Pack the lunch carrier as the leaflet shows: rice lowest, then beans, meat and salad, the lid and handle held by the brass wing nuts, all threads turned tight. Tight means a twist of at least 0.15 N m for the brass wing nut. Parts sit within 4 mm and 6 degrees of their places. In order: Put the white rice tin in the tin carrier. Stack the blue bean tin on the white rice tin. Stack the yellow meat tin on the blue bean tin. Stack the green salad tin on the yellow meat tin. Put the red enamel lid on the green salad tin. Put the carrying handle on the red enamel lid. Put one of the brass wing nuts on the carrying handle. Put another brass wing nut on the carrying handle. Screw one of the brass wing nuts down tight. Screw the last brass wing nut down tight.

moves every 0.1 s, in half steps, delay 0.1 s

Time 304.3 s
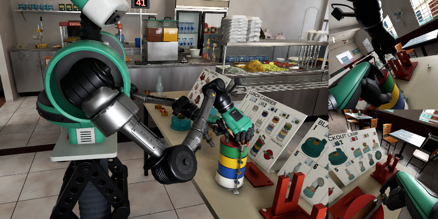C521 R575597449527591533558512420000t500538622i517558626m507545563r490541557l478542551e509585387 L558607464538584461422552535029t515484625i515422625m506457574r490459566l478461559e456585546

R506504501486434503500t514495502i499504500m500499510l500498505
R509494502486432501500t512495502i498504500e510482445 Li500508500
R509480504488444500500t514496502r500500502l500500502
R509468506490454500500t513497501i498502500m500500502r500500502
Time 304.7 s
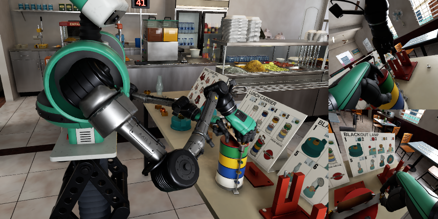C521 R575598449513594533585507447004t507533623i516561626m507543572r490540562l478540556e510584377 L558607464538584461422552535030t515484625i514421625m506457574r490459566l478461559e457585546

R507464507490458500500t513499501i499500500l500500502
R507474505485448499500t508502500r500500502l500500502 Li500509500
R507488503479428496500t498502500i500499500 Li500509499
R506496501478412492500t494502500
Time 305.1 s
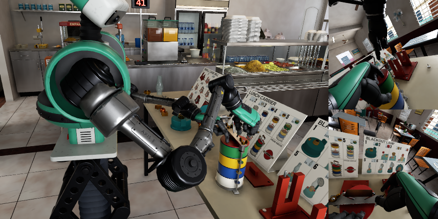C521 R575592450503596527597503478008t521530625i515562626m507543574r490540565l478539558e513579373 L558607464538584461422552535030t515484625i515421626m506457574r490459566l478461559e457585546

R504502499483404485500 Li500510499
R502502498490400480500
R502502498495400476500
R503500495502400477500
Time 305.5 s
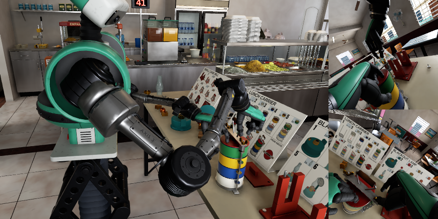C521 R575591449499599515591495542006t516532625i515562626m507543574r490540565l478540559e513575363 L558607464538584461422552535030t515484625i515422625m506457574r490459566l478461559e457585546

R505500493508398478500
R505500493510398478500
R503502495508400476500
R503502495505402473500 Li500510499
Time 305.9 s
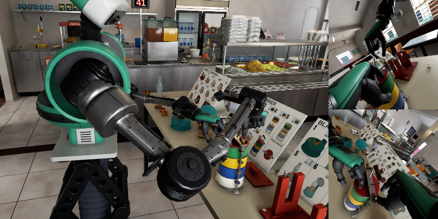C521 R576591448504598519539481590005t515532625i515562626m507543574r490540565l478540559e513571357 L558607464538584461422552535030t515484625i515422626m506457574r490459566l478461559e457585546

R502502498504402467500
R502502498503402465500
R500502500501402463500
R500502502501404463500
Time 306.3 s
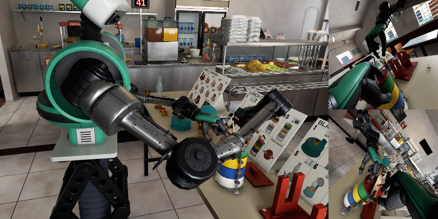C521 R576591448510596527469478592005t515532625i515562626m507543574r490540565l478540559e518569365 L558607464538584461422552535029t515484625i515422626m506457574r490459566l478461559e457585546

R501502504503404463500
R501502504505408464500
R503504504508414466500
R505504503509428472500
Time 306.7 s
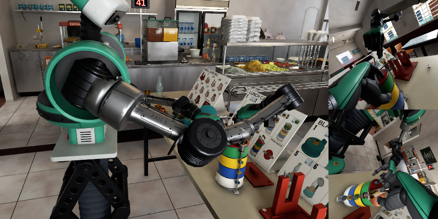C521 R575591448513591538414491551005t515532625i515562626m507543574r490540565l478540559e525562377 L558607464538584461422552535029t515484625i515422625m506457574r490459566l478461559e457585546

R504502501506446480500
R502502502504468489500 Li500511499
R502502502501486494500 Li501511498
R502502500500496498500
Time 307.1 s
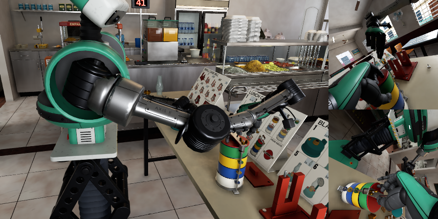C521 R575591449510587548401503514005t515532625i515562626m507543574r490540565l478540559e527557384 L558607464538584461422552535029t515484625i515422625m506457574r490459566l478461559e457585546

hold
R504500501
Li500511499
hold
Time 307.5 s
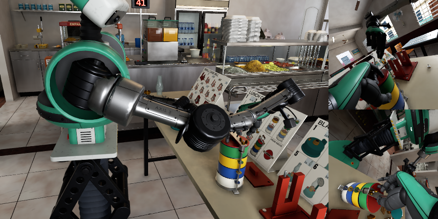C521 R575591449510587548401505511005t515532625i515562626m507543574r490540565l478540559e527557384 L558607464538584461422552535029t515484625i515422625m506457574r490459566l478461559e457585546

R500492498500504500500 L501512504
R498472492500510500500 L501500506
R495460476500524500500e492504447 L500486508
R486458458500542500500 L496476509i500510499
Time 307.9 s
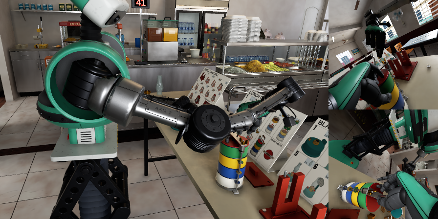C521 R575589449511587548401505514005t515532625i515562626m507543574r490540565l478540559e527557382 L558606464538584461422551535029t515484625i515423625m506457574r490459566l478461559e457585546

R477466441502556500500t500495500i500505500 L490466512t500505500i499499501
R473474434502564500500t500490500i500510500 L481458520t500511500i499483502
R473480434502566502500t500485500i500515500 L473460532t501516500i500476501
R475484435502568502500t500483500i500517500 L470466546t500518500i500475500
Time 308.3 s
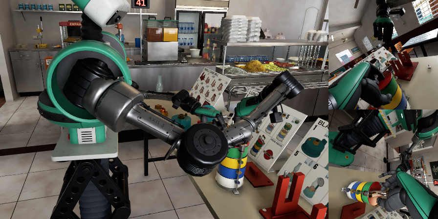C521 R572582438528587541413505548012t515528625i515566626m507544574r490540565l478540559e520562362 L556600467536585462421550535032t515488625i515426626m506457574r490459566l478461559e456582550

R478488439500564502500t500482500i500518500 L467472559t500518499i501481499
R479488443500560500500t500481500i500518500 L463476572t500513498i501487497
R481488455500550500500t500481500i500518500 L461478575
R485492466500538500500t500482498i500517498 L461480573
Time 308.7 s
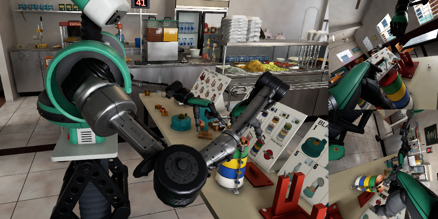C521 R568579424543587524443505582044t515506625i515588626m507544574r490540565l478540559e507564343 L549594478536585462421550535067t515510624i515399625m506457574r490459566l478461559e448570560

R492496479500524500500t500488498e476484468 L469484559
L478490545
R502500498i500502499 L487494527
L494496511500498500500
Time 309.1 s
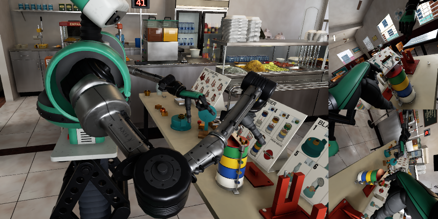C521 R566578419547587516460505592070t515488623i515604624m507544574r490540565l478540559e501561336 L542591490536585462421550536070t515512623i516399625m506457574r490459566l478461559e439553568

hold
hold
L500500500
hold
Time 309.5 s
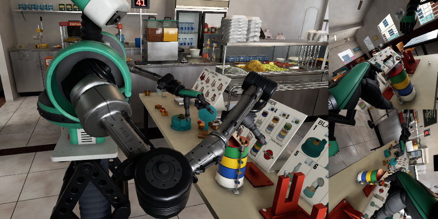C521 R567578419547587516460505592069t515488623i515601625m507544574r490540565l478540559e501561336 L541590491537585462421550535070t515512623i516399625m506457574r490459566l478461559e438550568

hold
R498498500 L498500500
hold
R498498498
hold
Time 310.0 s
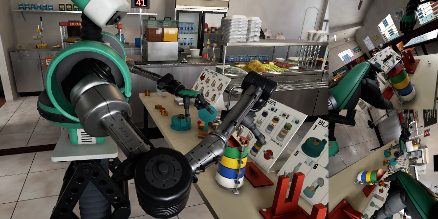C521 R566578419547587516460505591069t515488623i515601625m507544574r490540565l478540559e501561336 L541590491536585462420550535070t515512623i516399625m506457574r490459566l478461559e438550569

hold
hold
hold
hold
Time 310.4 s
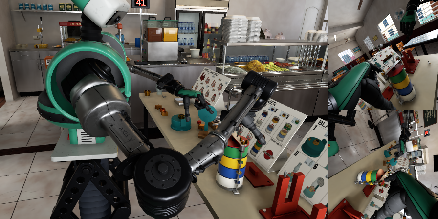C521 R566578419547587516460505591069t515488623i515601625m507544574r490540565l478540559e501561336 L541590491537585462420550535070t515512623i516399625m506457574r490459566l478461559e438550569

hold
hold
hold
hold
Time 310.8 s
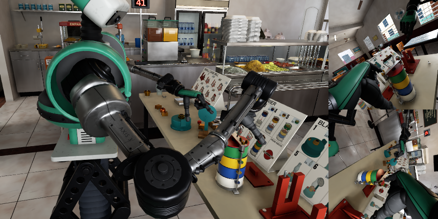C521 R566578419547587516460505591069t515488623i515601625m507544574r490540565l478540559e501561336 L541590491537585462420550535070t515512623i516399625m506457574r490459566l478461559e438550569

hold
hold
hold
hold
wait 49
done
